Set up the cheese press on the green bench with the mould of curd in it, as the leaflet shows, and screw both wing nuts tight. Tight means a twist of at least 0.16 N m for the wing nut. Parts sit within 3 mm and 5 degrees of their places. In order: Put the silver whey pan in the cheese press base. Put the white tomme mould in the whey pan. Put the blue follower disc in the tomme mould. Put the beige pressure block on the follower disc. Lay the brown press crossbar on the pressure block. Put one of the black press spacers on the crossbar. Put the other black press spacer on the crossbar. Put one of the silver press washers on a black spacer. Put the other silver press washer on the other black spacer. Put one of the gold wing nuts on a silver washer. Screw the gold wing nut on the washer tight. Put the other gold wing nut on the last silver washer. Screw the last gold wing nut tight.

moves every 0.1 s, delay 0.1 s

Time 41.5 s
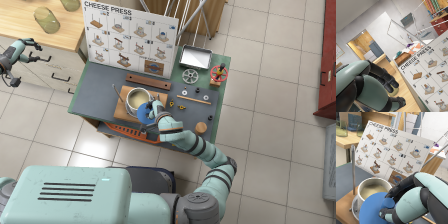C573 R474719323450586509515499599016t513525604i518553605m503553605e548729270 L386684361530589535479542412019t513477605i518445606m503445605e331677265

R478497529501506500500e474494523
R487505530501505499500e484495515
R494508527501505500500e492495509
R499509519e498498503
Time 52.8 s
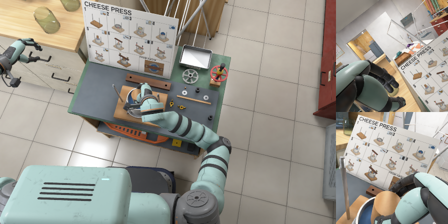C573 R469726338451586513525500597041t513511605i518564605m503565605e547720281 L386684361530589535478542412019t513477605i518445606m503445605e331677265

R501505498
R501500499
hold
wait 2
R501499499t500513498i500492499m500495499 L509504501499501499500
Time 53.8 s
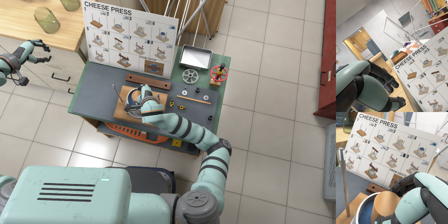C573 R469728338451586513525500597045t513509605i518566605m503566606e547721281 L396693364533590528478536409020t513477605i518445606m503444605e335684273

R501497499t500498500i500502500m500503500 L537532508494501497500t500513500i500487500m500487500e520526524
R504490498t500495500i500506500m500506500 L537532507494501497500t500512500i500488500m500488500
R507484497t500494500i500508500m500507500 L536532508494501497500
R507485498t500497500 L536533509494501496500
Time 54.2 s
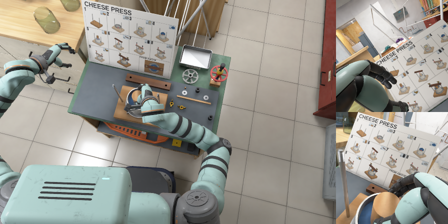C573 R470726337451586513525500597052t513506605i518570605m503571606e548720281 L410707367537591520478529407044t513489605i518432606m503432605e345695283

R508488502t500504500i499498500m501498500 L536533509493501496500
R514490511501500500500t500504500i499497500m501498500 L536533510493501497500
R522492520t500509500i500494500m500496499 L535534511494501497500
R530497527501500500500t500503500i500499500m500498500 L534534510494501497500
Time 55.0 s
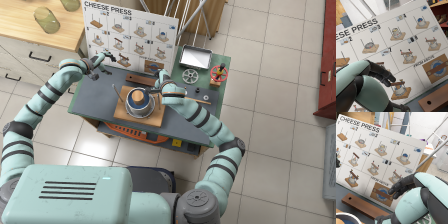C573 R491724354451586514524498597046t513511605i518569606m504569605e560714279 L442738375546589498476511403048t513491605i518430606m503430605e371710296

R527526519 L520531500496500497500
R522532512 L512524499497500498500
R516537505502500500500 L505516499498500499500
R508538501 L502507499
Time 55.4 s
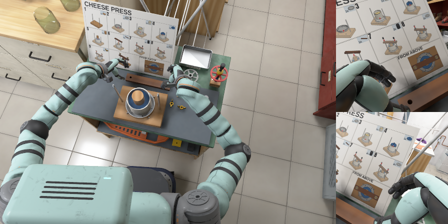C573 R502737362452586515524496597048t513510605i518570605m504570605e562717274 L450751375549587492476505403048t513491605i518430606m503430605e379714296

R501536499
R497527499
R496517500
R498508499
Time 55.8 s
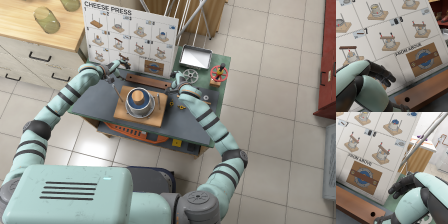C573 R503751363452586516524495597048t513509605i518570605m504570605e559722271 L451753375549587492476505403048t513491605i518430606m503430605e379715296

hold
R499498499
hold
hold
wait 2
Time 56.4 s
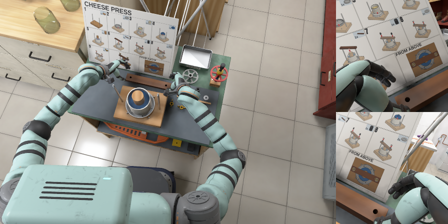C573 R502753363452586516524495597048t513509605i518570605m504570605e559722271 L450753375549587492476505403048t513491605i518430606m503430605e379715296

R499498499 L499498499
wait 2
R500498499
hold
R499502499 L501502498
R498508499501500500500 L502508498
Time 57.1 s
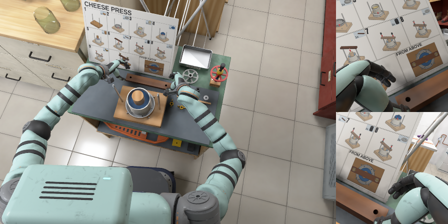C573 R502753363452586516524495597048t513509605i518570605m504570605e559722271 L450753375549587492476505403048t513491605i518430606m503430605e379715296

R497513499 L503513499
R496516500 L504516499
R496515500500500499500t500505500i500495500m500495500 L504515498t500494500i500504500m500505500
R496512500 L503511498
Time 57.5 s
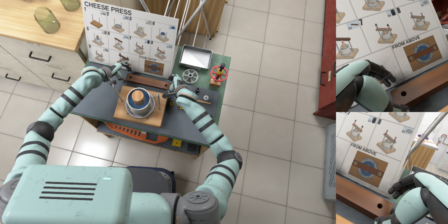C573 R500760363452586517524495597046t513510605i518569606m504569605e556725270 L452760375549587492476505403046t513490605i518431606m503431605e382717296

R498507500i500495500m500495500 L502506498i500505500m500505500
R499502499t500504500i500495500m500495500 L501502498t500496500i500505500m500505500
Rt500504500i500495500m500495500 Lt500496500i500506500m500505500
Rt500504500i500494500m500495500 Lt500496500i500506500m500505500
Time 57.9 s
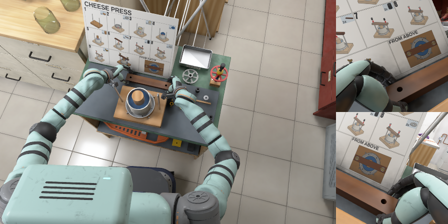C573 R500762363453587517524494597035t513515605i518562606m504562605e555726270 L453762375549587492476505403034t513484605i518437606m503438605e383718295

Rt499500500i500499500m500499500 Lt500499500i500501500m501500500
Rt500507499i500495499m500498499 Lt501491498i500505498m500501499
Rt501515497i500491498m500496499 Lt501484496i500509498m500504499
Rt501521495i500488497m500494498 Lt501480495i500513497m500506498
Rt501519495
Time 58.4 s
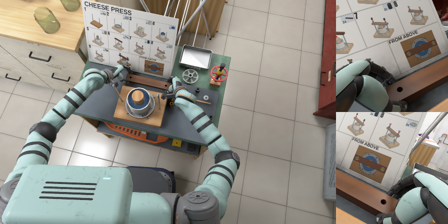C573 R500763363453587517524494597031t513517605i518560605m504561605e555726270 L453762375549587492476505403031t513482604i518439605m503438605e383718295

R500493499t501520495i499486497m500492498 L500494499t501481495i499514497m500507498
R500485499 L500486499
R500474500e506490507 L500474499
R500462501 L500461500
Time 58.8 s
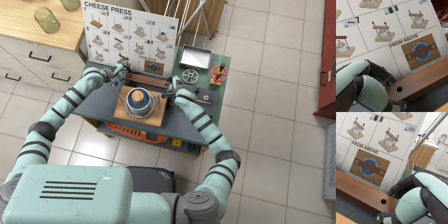C573 R500757363453587517524494597031t513517605i517560606m503560605e556724271 L453757375549587492476505403031t513482604i517439605m503439605e381716296

R501453501 L500452500
R501449499500499500500 L500448499500499500500
R501446496 L500446495
R499446491500499500500 L498447489
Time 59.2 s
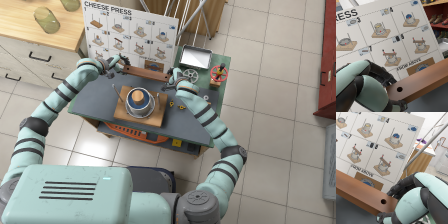C573 R500735363453587517523494597031t513517605i517560606m503560605e560717276 L453735375549587493477505403031t513482604i517439605m503439605e377709300

R497449483 L496449482
R495452475e512481507 L494451475500499499500
R493455469500499500500 L492456468
R491460464 L491460463
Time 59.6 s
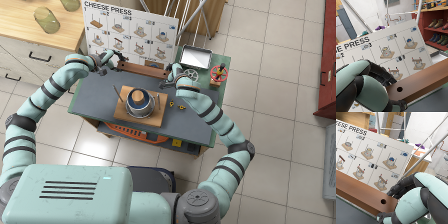C573 R498715354453586517523493597031t513517605i518560606m503560605e565709278 L451715364550586494478506403031t513482604i517439605m503439605e368701300

R491466461499499500500 L490465460499500500500
R491472460 L489472459
R492480464499499500500 L491481462
R494490471 L493490470499500500500
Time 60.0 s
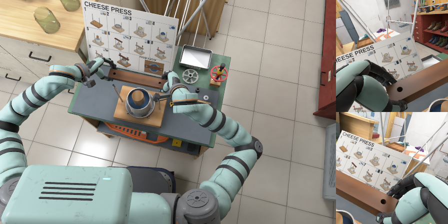C573 R494703337452586517522493597031t513517605i518560606m503560605e569703279 L446703347550586495479506402031t513482604i517439605m503439605e358695296

R496498480499499500500 L496498480
R498504490 L498504490e498506495
R500505497 L499505497
hold
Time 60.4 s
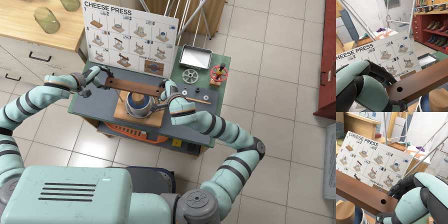C573 R493704332452587516521494598031t513517605i518560606m503560605e570703278 L445704342550586494479505402031t513482604i517439605m503439605e355696293

hold
hold
R500500498 L500501498
R500502499 L500503499
R501503500 L500503499
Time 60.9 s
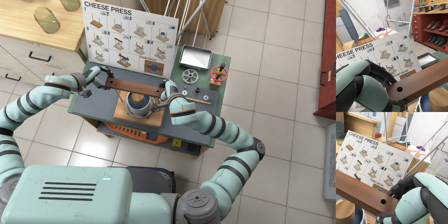C573 R493705332452587515521494598031t513517605i517560606m503560605e570704278 L445705342550586494479505402031t513482604i517439605m503439605e355697293

R501503499 L500502499
R500503499 L500502499
R500503499 L499503499
R500504499 L499504499
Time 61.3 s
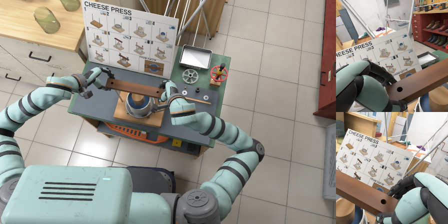C573 R493707333452587515521494598031t513517605i517560606m503560605e570705277 L445707342550586494479505402031t513482604i517439605m503439605e355698292

R500504499 L500504499
L500502498
R501499498
hold
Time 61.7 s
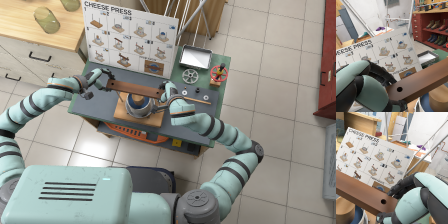C573 R493709333452587515521494598031t513517605i517560606m503560605e570706276 L445709342550586494479505402031t513482604i517439605m503439605e355699292

L500498499
R500499499 L500499499
R500503499 L500503499
R501509499 L500509499
